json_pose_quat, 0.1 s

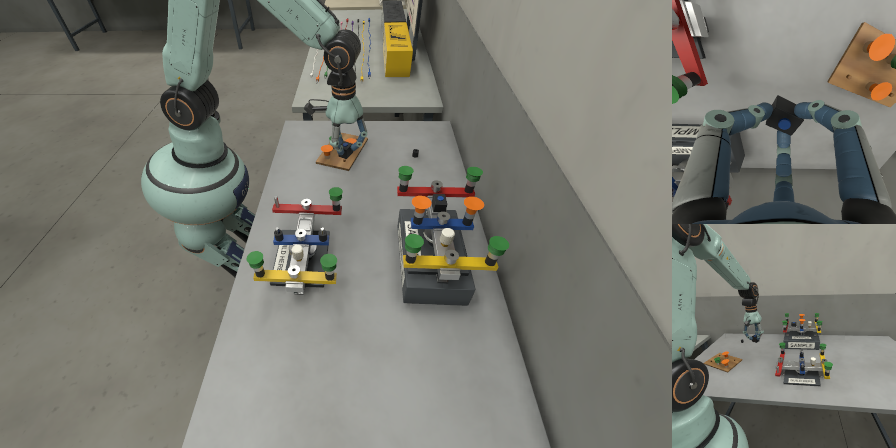R 403 -62 174, 1 0 -100, 46 89 1, 29, tips 0 -23 146, 20 11 146, -20 11 146. Base. Camera 455 -877 723, -7 68 -73, 100 7 -3
{"arm": {"position": [0.403, -0.062, 0.174], "rotation": [0.004, 0.238, 0.971, 0.003], "gripper": 0.029, "thumb": [0.000, -0.023, 0.146], "index": [0.020, 0.011, 0.146], "middle": [-0.020, 0.011, 0.146]}, "base": [0.000, 0.000, 0.000]}

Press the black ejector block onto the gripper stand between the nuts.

{"arm": {"position": [0.376, -0.122, 0.184], "rotation": [0.002, 0.170, 0.985, 0.000], "gripper": 0.014, "thumb": [0.000, -0.014, 0.143], "index": [0.008, 0.004, 0.141], "middle": [-0.007, 0.004, 0.141]}}
